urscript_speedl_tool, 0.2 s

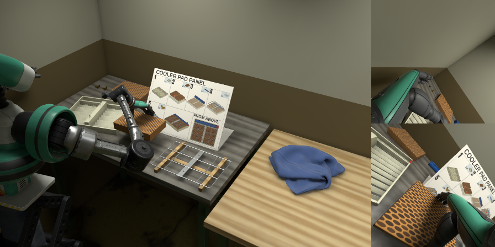R -222 994 1500, 13 99 -8, 48 1 88, 96, tips 15 -26 116, 21 119 117, 4 118 119, -13 117 116, -28 109 99. L -709 814 1653, 88 12 46, 47 -13 -87, 96, tips 15 12 123, 21 -106 124, 4 -106 125, -13 -107 122, -28 -104 102. Base. Camera 1923, 0 56 83, 100 1 0

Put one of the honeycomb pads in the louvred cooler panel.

speedl(in_tool([0.089, -0.004, -0.037, -0.09, 0.06, -0.77]), a=5) # right
rq_move(0) # right
set_thumb([0.000, 0.000, 0.000]) # right
set_index([0.000, 0.000, 0.000]) # right
set_middle([0.000, 0.000, 0.000]) # right
set_ring([0.000, 0.000, 0.000]) # right
set_little([0.000, 0.000, 0.000]) # right
speedl(in_tool([0.000, 0.000, 0.000, 0.00, 0.00, 0.00]), a=5) # left
rq_move(0) # left
set_thumb([0.000, 0.000, 0.000]) # left
set_index([0.000, 0.000, 0.000]) # left
set_middle([0.000, 0.000, 0.000]) # left
set_ring([0.000, 0.000, 0.000]) # left
set_little([0.000, 0.000, 0.000]) # left
set_base([0.000, 0.000, 0.00])
